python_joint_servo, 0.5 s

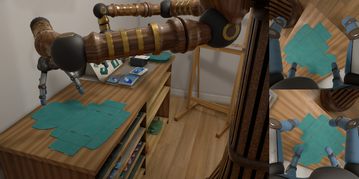R joints 43 81 -87 94 92 -101 -32, 668 -213 296, -22 2 -97, 10 99 0, 120, tips 0 -69 179, 70 0 179, 0 70 179, -70 0 179. L joints 39 84 -90 85 93 -99 -49, 712 225 295, -23 2 -97, 10 99 0, 195, tips 0 110 179, 110 0 179, 0 -110 179, -110 0 179. Torso joints 409. Base. Camera 41 1087 803, 32 -84 -43, -94 -35 0
right.servo_j([0.751, 1.407, -1.518, 1.644, 1.598, -1.756, -0.564])
right.gripper.move(0.120)
right.move_thumb(0.000, -0.069, 0.179)
right.move_index(0.070, 0.000, 0.179)
right.move_middle(0.000, 0.070, 0.179)
right.move_ring(-0.070, 0.000, 0.179)
left.servo_j([0.676, 1.470, -1.568, 1.481, 1.616, -1.736, -0.856])
left.gripper.move(0.195)
left.move_thumb(0.000, 0.110, 0.179)
left.move_index(0.110, 0.000, 0.179)
left.move_middle(0.000, -0.110, 0.179)
left.move_ring(-0.110, 0.000, 0.179)
torso.move(0.409)
base.move(0.000, 0.000, 0.000)

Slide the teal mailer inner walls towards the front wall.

right.servo_j([0.749, 1.413, -1.514, 1.644, 1.604, -1.759, -0.562])
right.gripper.move(0.119)
left.servo_j([0.677, 1.474, -1.563, 1.483, 1.619, -1.741, -0.854])
torso.move(0.365)
